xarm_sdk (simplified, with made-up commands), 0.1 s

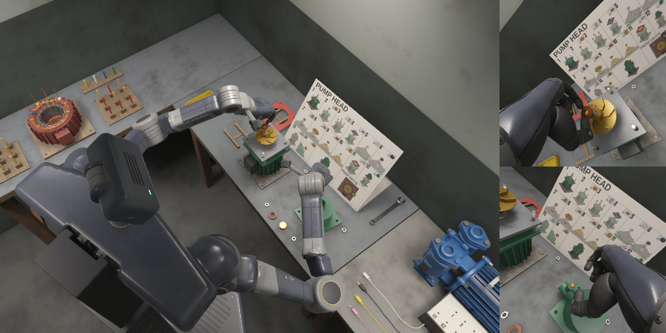R 565 -202 173, 0 21 -98, 100 0 0, 23, tips 17 20 107, 17 73 108, 6 43 74, -10 41 66, -22 40 59. L 621 30 253, 0 0 -100, -94 33 0, 9, tips 18 -30 107, 18 -62 109, 6 -45 63, -11 -43 56, -22 -41 51. Base. Camera -111 -495 1466, 40 33 -86, 59 -81 -3
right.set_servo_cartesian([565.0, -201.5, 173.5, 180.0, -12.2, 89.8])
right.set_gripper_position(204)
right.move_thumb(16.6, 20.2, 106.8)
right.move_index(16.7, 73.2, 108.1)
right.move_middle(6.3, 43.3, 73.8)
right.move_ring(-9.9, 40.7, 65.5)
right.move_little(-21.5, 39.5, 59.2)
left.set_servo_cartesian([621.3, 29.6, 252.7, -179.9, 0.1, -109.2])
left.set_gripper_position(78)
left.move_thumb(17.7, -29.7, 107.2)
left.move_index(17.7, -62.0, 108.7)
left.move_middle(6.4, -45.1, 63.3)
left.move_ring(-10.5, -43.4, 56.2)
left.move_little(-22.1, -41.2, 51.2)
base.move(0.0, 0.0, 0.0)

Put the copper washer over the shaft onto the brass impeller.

right.set_servo_cartesian([564.4, -202.8, 172.7, 180.2, -12.0, 89.8])
right.move_thumb(16.7, 20.0, 106.8)
right.move_index(16.9, 73.6, 108.2)
right.move_middle(6.3, 43.4, 73.5)
right.move_ring(-9.9, 40.7, 65.7)
right.move_little(-21.9, 39.7, 58.9)
left.set_servo_cartesian([624.6, 23.8, 242.0, -180.0, 0.2, -109.0])
left.set_gripper_position(0)
left.move_thumb(17.9, -39.7, 102.1)
left.move_index(19.8, -51.5, 103.2)
left.move_middle(6.4, -45.1, 63.6)
left.move_ring(-10.3, -43.3, 56.3)
left.move_little(-21.7, -41.4, 51.7)
base.move(0.1, 0.0, 0.0)
